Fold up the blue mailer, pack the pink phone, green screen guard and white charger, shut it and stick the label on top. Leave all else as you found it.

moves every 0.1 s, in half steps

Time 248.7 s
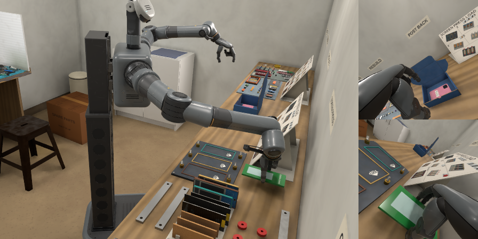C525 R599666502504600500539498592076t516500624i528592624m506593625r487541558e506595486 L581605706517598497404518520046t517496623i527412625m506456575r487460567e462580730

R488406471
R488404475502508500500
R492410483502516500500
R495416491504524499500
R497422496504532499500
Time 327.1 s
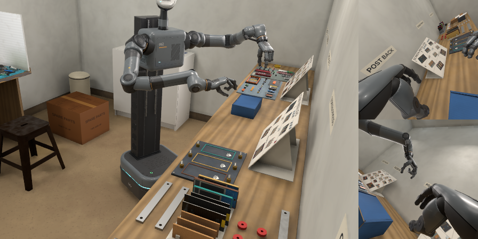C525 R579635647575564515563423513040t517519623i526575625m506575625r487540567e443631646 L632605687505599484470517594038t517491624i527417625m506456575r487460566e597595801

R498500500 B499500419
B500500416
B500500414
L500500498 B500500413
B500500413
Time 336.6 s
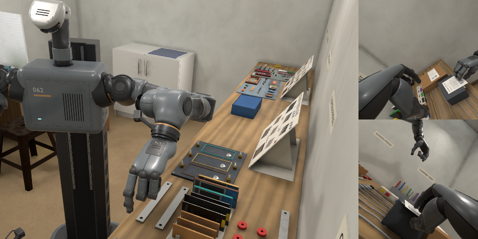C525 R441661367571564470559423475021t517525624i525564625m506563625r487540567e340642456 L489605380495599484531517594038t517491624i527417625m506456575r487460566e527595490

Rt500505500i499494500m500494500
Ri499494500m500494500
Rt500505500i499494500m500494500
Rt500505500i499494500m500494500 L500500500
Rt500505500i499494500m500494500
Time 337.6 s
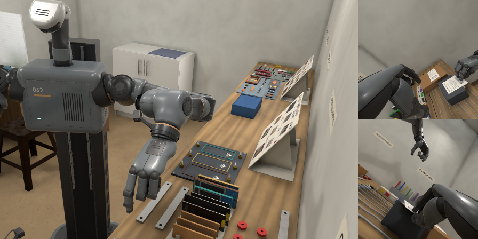C525 R441661367571564470559423475003t517533624i524552625m506554625r487540566e340642456 L489605381495599484531517594038t517491624i527417625m506456575r487460566e527595490

Ri500495498
Rr500500497
Rm500495498
Rt501508498i500495498r500501498
Rt501509498m500494498r500501498
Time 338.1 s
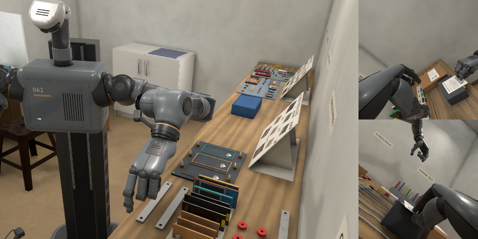C525 R441661367571564470559423475002t517534624i524551625m506553625r487541562e340642456 L489605381495599484531517594038t517491624i527417625m506456575r487460566e527595490

R502496500t501510497i500494498r500501498
R502488500t501512497m500493497r500501498
R506482497e492486489
R508478497t501512496i499492497m500493496r500501498
R510472497
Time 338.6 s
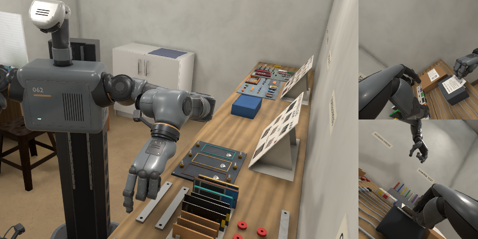C525 R442657367571564470559423475000t517538623i524550625m506550624r487542559e339640455 L489605380495599484531517594038t517491624i527417625m506456575r487460566e527595490

R509466495i499491497r500501497
R511458494
R513454494
R513452494
R513446494
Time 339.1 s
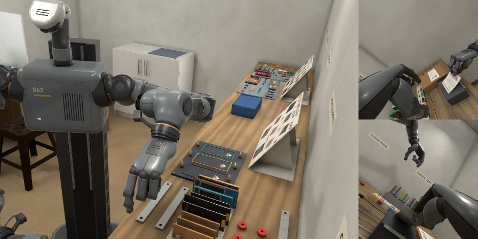C525 R446645365571564470559423475000t517537623i524549624m506550624r486543557e338635450 L489605380495599484531517594038t517491624i527417625m506456575r487460566e527595490

R511440494e490462475
R510436497
R510432497
R510434497
R506460499
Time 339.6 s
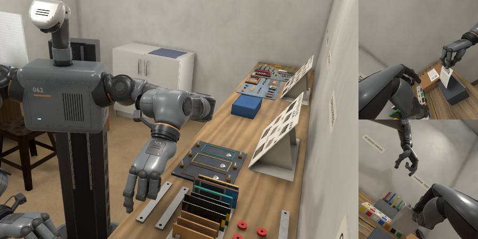C525 R449628364571564470559423475000t517537623i524549624m506550624r486543557e336624444 L489605380495599484531517594038t517491624i527417625m506456575r487460566e527595490

R502486500
hold
hold
hold
hold
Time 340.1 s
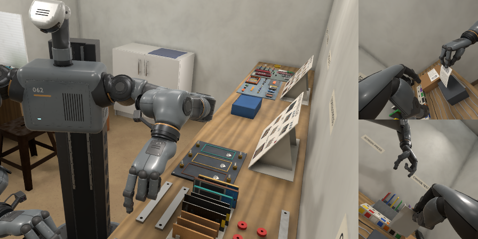C525 R449628364571564470559423475000t517537623i524549624m506550624r486543557e336623444 L489605380495599484531517594038t517491624i527417625m506456575r487460566e527595490

hold
hold
R498502500
Rt502511497m500495498
hold
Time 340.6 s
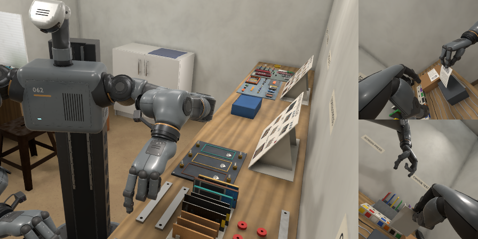C525 R448628364571564470559423475000t517537623i524549624m506550624r486543557e336624444 L489605380495599484531517594038t517491624i527417625m506456575r487460566e527595490

R500498500
R502498500 L500500502 B499500499
B496500498
B491500498
B485500497
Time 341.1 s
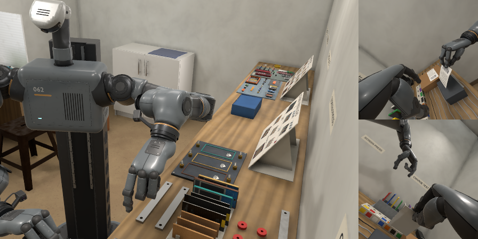C525 R448628366571564470559423475000t517537623i524549624m506549624r486543557e336624446 L489605382495599484531517594038t517491624i527417625m506456575r487460566e527595491

B480500496
B475500495
B471500494
B466500493
B462500492
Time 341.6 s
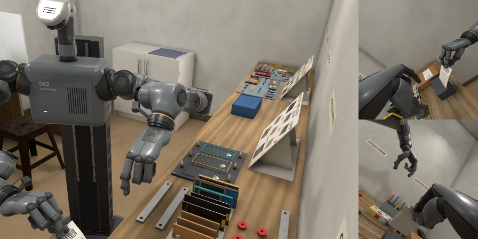C525 R444628381570564469558423474000t517537623i524549624m506549624r486543557e334624462 L485605396494599484533517593038t517491624i527417625m506456575r487460566e526595503

B457500491
B453500490
B450501489
L500498502 B446501489
B442501489
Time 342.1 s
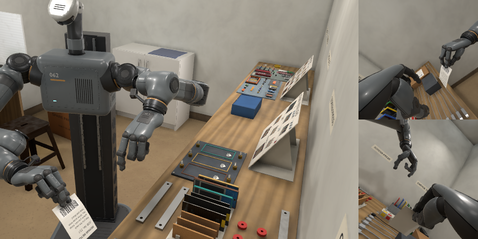C525 R438628403569564466557423471000t517537623i524549624m506549624r486543557e331624490 L480605417494599484536517592038t517491624i527417625m506456575r487460566e524595524

B439501490
B437501488
B435501487
B432501487
B430501486
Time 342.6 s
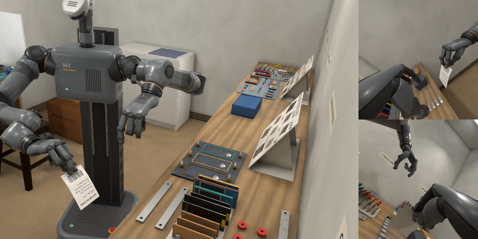C525 R431628440567564462556423469000t517537623i524549624m506549624r486543557e329624529 L474605452493599485541517590038t517491624i527417625m506456575r487460566e524595553

B428501486
B427501486
B426501486
B426501486
B425501485
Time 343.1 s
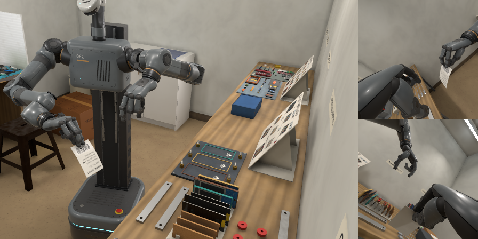C525 R426628479565564459554423466000t517537623i524549624m506549624r486543557e329624573 L469605489492599485546517587038t517491624i527417625m506456575r487460566e525595587

B425501485
B426501485
B426501485
B428501485
B429501486
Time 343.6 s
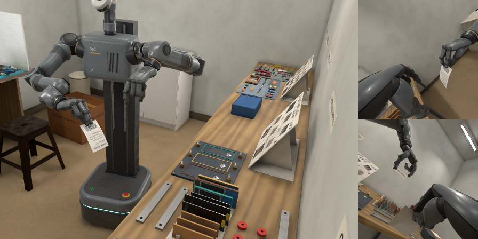C525 R423628518562564455552423463000t517537623i524549624m506549624r486543557e331624617 L466605525491599485551517584038t517491624i527417625m506456575r487460566e527595620

Rt503511497 B431501487
B432501487
B435501487
B438501488
B441501489
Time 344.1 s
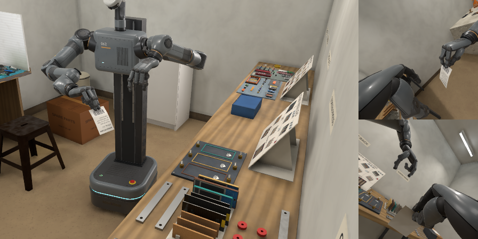C525 R422628553560564452550423460000t517537623i524549624m506549624r486543557e335624657 L466605558490599486555517582038t517491624i527417625m506456575r487460566e532595650

B444501489
B447501490
B451501491
B455501492
B459500493
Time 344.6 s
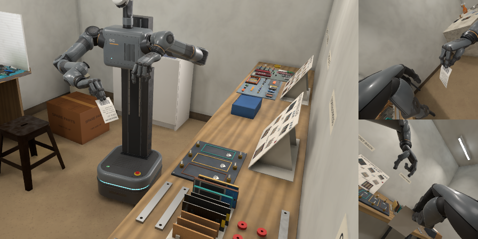C525 R423628579558564450548423458000t517537623i524549624m506549624r486543557e340624688 L466605582490599486558517579038t517491624i527417625m506456575r487460566e536595672

B464500494
B469500494
B473500493
B477500495
B482500496
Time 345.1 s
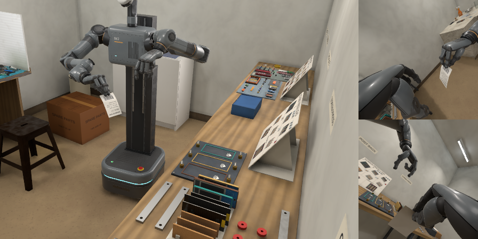C525 R424628593557564449548423457000t517537623i524549624m506549624r486543557e343624705 L468605595490599486560517578038t517491624i527417625m506456575r487460566e539595686

B488500497
B493500498
hold
B501500503
B503500509
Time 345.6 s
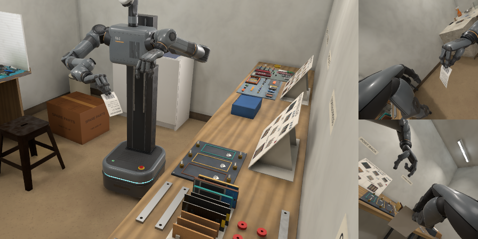C525 R425628596557564449548423457000t517537623i524549624m506549624r486543557e344624709 L469605598490599486559517579038t517491624i527417625m506456575r487460566e540595689

B505500517
B508500525
R504500499 L504500499 B510501532
B511501538
B513501542
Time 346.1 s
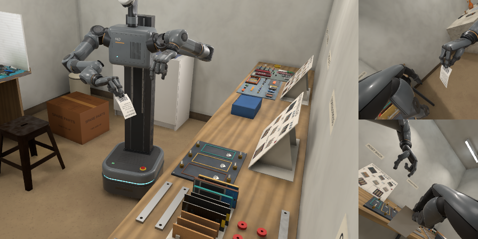C525 R441628591562564455552423462000t517537623i524549624m506549624r486543557e350624695 L485605598491599486552517584038t517491624i527417625m506456575r487460566e546595696

R502500502 L502500502 B515501547
B517501553
B518501559
R502500500 L502500500 B520501564
R502500500500498500500 B521502568
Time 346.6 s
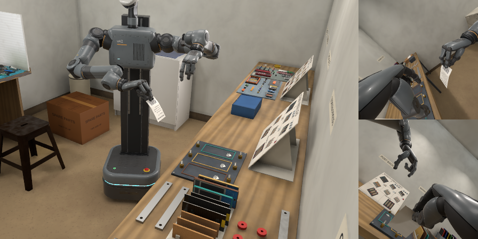C525 R481628588571564471559423475000t517537623i524549624m506549624r486543557e366624670 L522605604495599484530517594038t517491624i527417625m506456575r487460566e558595712

L502500502 B522502572
R502500502 B523502574
B524502577
B525502580
B526502581
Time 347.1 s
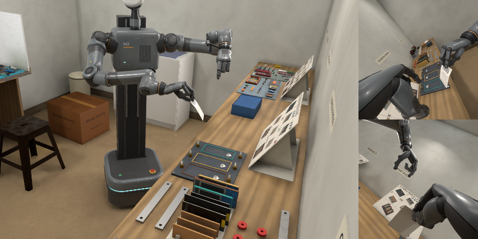C525 R531628596577564493564423494000t517537623i524549624m506549624r486543557e396624641 L564605624500599483502517599038t517491624i527417625m506456575r487460566e567595737

B526502582
B526502584
B525503584
B525503584
B525503581
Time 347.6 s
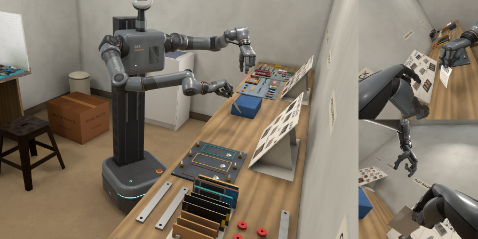C525 R579628621575564518562423515000t517537623i524549624m506549624r486543557e436624621 L602605659505599484470517594038t517491624i527417625m506456575r487460566e568595767

B525502578
B524502576
B523502575
B522502573
B521502569
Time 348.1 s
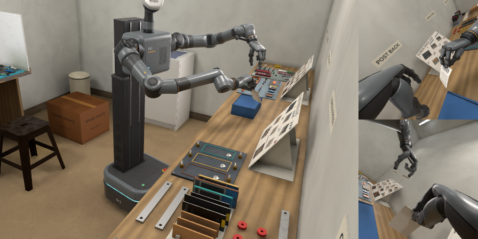C525 R613628655567564538556423532000t517537623i524549624m506549624r486543557e477624615 L625605697509599486445517582038t517491624i527417625m506456575r487460566e562595792

B520502565
B519502561
B517502555
R498498498 B515502549
R498498498 L498498498 B513502543
